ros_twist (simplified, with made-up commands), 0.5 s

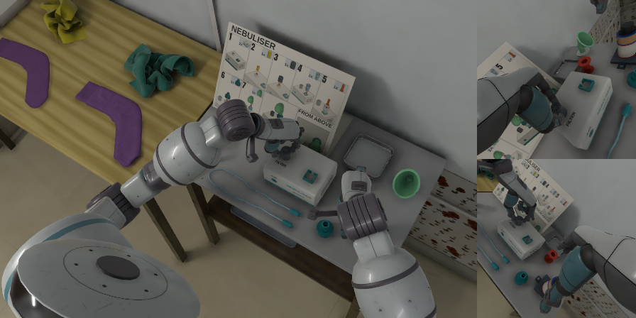R 634 -14 1002, 0 0 -100, 82 58 0, 119, tips 21 -14 152, 30 130 154, 6 130 155. L 671 252 897, 4 -1 -100, -94 34 -4, 10, tips 23 -38 152, 23 -81 154, 9 -56 78. Base. Camera 170 -289 2220, 26 41 -88, 74 -66 -9

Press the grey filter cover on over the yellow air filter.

right_twist: {linear: {x: 0.000, y: 0.000, z: 0.000}, angular: {x: 0.00, y: 0.00, z: 0.00}}
right_gripper: {position: 0.119}
right_thumb: {thumb_x: 0.000, thumb_y: 0.000, thumb_z: 0.000}
right_index: {index_x: 0.000, index_y: 0.000, index_z: 0.000}
right_middle: {middle_x: 0.000, middle_y: 0.000, middle_z: 0.000}
left_twist: {linear: {x: -0.001, y: 0.000, z: 0.042}, angular: {x: 0.00, y: 0.00, z: 0.00}}
left_gripper: {position: 0.011}
left_thumb: {thumb_x: -0.006, thumb_y: 0.064, thumb_z: 0.023}
left_index: {index_x: -0.012, index_y: -0.066, index_z: 0.026}
left_middle: {middle_x: 0.000, middle_y: 0.000, middle_z: 0.000}
cmd_vel: {linear: {x: 0.000, y: 0.000}, angular: {z: 0.000}}
